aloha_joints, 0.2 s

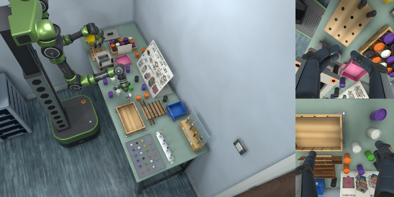R joints 14 2 111 -37 -97 -119, 458 -384 179, 0 0 -100, -9 100 1, 126, tips 0 -75 146, 12 74 147, -12 74 147. L joints -10 -9 121 -25 -81 -142, 447 202 167, -1 0 -100, 86 52 -1, 24, tips 0 21 145, 12 -19 146, -12 -20 146. Torso joints 732. Base. Camera 140 -1304 1669, 27 46 -84, 91 -40 7
[-0.175, -0.150, 2.108, -0.439, -1.420, -2.480, 0.19, 0.000, 0.021, 0.145, 0.012, -0.019, 0.146, -0.012, -0.020, 0.146, 0.248, 0.042, 1.941, -0.653, -1.686, -2.083, 1.00, 0.000, -0.075, 0.146, 0.012, 0.074, 0.147, -0.012, 0.074, 0.147, 0.732, 0.000, 0.000, 0.000]

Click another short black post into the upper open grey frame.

[0.015, -0.206, 2.080, -0.371, -1.280, -2.586, 0.19, 0.000, 0.021, 0.145, 0.012, -0.019, 0.146, -0.012, -0.020, 0.146, 0.248, 0.042, 1.940, -0.654, -1.686, -2.083, 1.00, 0.000, -0.075, 0.146, 0.012, 0.074, 0.147, -0.012, 0.074, 0.147, 0.732, 0.000, 0.000, 0.000]
